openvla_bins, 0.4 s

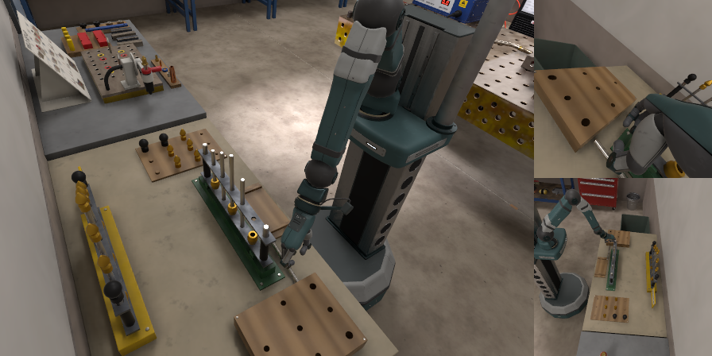R 75 210 873, 5 79 61, -68 48 -56, 17, tips 17 24 106, 17 68 108, 6 44 75. Base. Camera 837, 5 -72 -69

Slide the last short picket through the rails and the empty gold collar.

128 150 147 125 134 128 33 128 129 127 128 126 127 128 128 127 128 128 128
